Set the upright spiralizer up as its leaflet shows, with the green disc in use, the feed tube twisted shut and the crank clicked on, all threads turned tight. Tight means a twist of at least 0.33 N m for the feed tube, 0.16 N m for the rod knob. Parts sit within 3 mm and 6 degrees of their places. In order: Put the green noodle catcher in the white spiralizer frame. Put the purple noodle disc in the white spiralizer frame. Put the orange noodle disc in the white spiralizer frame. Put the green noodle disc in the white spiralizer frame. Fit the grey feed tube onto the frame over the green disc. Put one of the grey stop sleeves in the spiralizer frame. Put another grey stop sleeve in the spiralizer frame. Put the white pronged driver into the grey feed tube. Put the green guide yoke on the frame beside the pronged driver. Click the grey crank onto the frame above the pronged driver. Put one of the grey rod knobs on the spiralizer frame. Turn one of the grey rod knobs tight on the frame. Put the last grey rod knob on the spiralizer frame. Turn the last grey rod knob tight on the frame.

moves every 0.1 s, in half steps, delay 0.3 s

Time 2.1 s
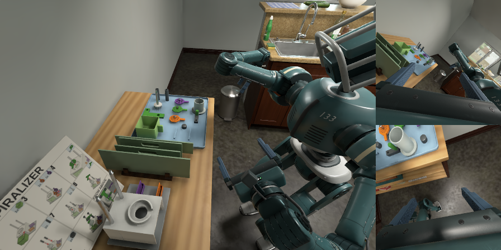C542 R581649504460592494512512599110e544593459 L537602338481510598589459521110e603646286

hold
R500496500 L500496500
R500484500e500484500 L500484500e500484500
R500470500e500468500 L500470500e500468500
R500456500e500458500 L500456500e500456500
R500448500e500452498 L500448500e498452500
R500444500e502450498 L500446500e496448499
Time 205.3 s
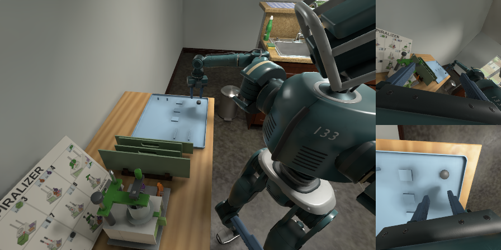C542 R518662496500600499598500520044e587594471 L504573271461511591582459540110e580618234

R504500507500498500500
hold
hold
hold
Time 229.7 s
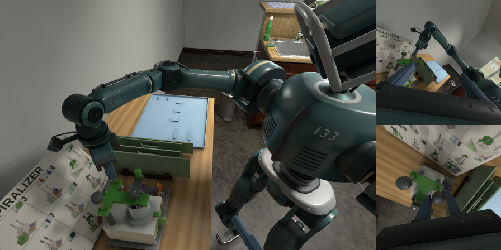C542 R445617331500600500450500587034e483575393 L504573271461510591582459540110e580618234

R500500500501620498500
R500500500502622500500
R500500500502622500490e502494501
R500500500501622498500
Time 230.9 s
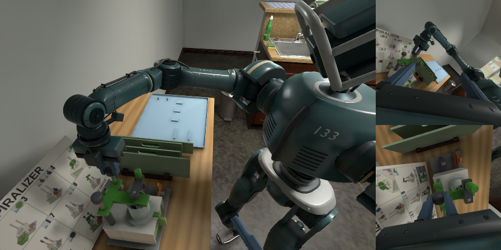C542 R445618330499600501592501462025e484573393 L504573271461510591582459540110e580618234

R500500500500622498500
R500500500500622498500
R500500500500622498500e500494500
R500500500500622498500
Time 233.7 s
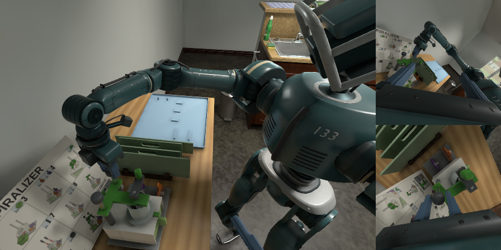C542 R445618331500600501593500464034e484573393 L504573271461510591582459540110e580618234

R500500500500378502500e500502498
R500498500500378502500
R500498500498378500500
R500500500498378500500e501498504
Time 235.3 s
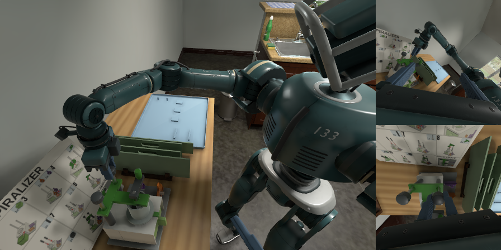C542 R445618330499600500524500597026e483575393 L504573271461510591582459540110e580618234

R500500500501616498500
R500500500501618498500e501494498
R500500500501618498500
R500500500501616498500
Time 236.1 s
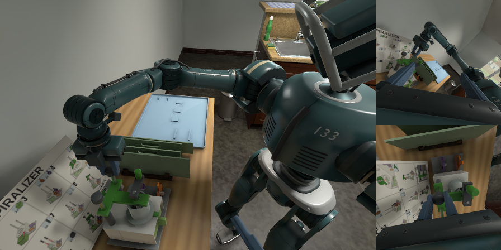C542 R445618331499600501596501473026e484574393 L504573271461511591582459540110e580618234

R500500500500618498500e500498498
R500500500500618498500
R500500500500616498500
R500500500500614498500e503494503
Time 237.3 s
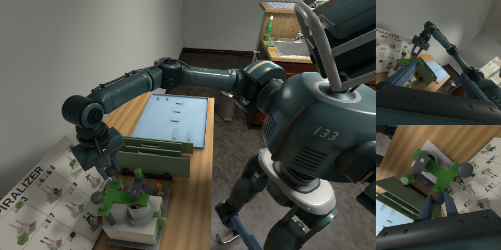C542 R445618330500600500418500443027e484572394 L504573271461511591582459540110e580618234

hold
hold
hold
R500500500500502500518
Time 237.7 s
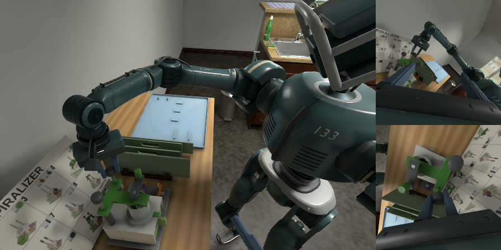C542 R445618330500600500411500454026e484571394 L504573271461510591582459540110e580618234

hold
hold
hold
hold
hold
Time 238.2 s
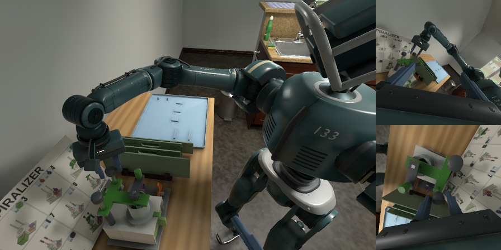C542 R445618330500600500411500455044e484571394 L504573271461510591582459540110e580618234

R500484500
R502466501
R510442506499498502500
R519432512498498507500
R539446526493498514500
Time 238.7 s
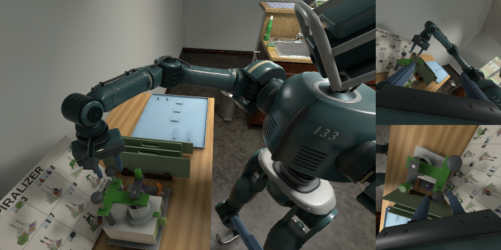C542 R445615331500600500411500455044e484570394 L504573271461511591582459540110e580618234

R559470539489500521500e509484599
R571484547485500524500e514492608
R573486546485500522500e520496598
R567488539486500520500
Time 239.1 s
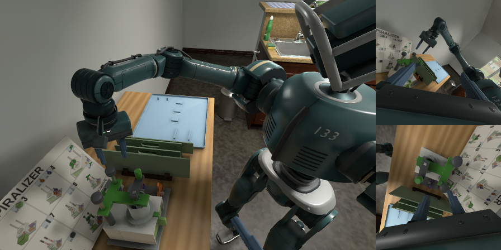C542 R453604335490599495412489454044e485565406 L504574271461510591582459540110e580618234

R555490532490500517500
R541494525493500512500
R527496516496502507500
R514498509497502505500
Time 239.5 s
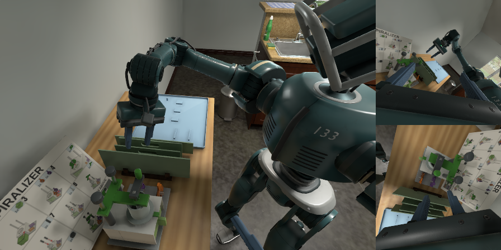C542 R467601343474596485415471456044e489565424 L504573271461510591582459540110e580618234

R507498504
hold
R500500500
hold
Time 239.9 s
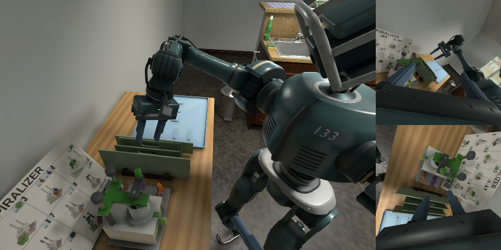C542 R471600346470594483416465458044e491565428 L504573271461510591582459540110e580618234

hold
hold
hold
hold
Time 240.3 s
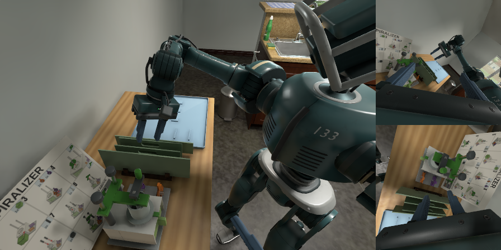C542 R471600346470594483416466458044e491565428 L504573271461510591582459540110e580618234

hold
hold
hold
hold
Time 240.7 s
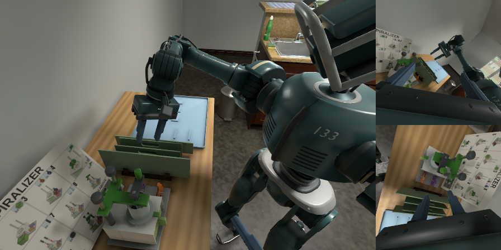C542 R471600346470594483416466458044e491565428 L504573271461510591582459540110e580618234

done
